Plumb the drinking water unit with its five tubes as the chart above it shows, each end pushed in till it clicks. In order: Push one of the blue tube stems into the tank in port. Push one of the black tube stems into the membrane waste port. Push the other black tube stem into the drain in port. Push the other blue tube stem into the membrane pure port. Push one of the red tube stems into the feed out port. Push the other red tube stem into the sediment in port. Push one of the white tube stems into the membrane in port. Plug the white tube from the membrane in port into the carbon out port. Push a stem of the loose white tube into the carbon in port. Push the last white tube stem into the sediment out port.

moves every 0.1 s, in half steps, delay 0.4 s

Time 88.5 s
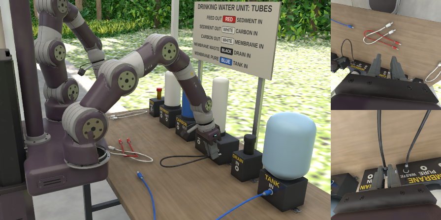C518 R548638529527595513456500590013e495531494 L440596586529595491460521590029e400500541

R509506482
R517512469
R524518457
R526522451
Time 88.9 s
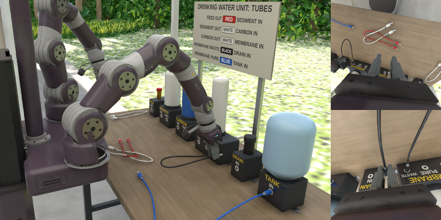C518 R549639529528595513456500590013e495531494 L440596586529595491460521590029e400500541

R526520453
R526516463500498500500
R523512473
R517504487
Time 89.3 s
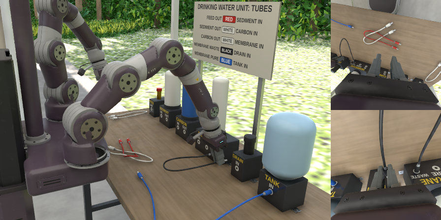C518 R554642522527595513456500590013e499533492 L440596586529595491460521590029e400500541

R510500496
hold
R500498500
hold
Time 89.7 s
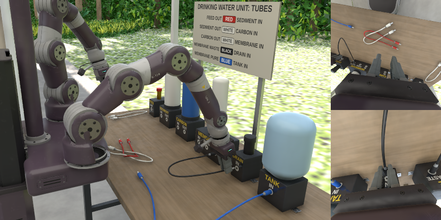C518 R559646515527595514455500589013e503537487 L440596585529595491460521590029e400500541

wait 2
R500498500
R504498502
R508498504
R510498504
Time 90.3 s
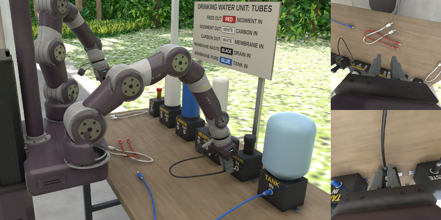C518 R560646515527595514455500589013e504538487 L440596585529595491460521590029e400500541

R510498504
R510496504
R512496505
R514496505
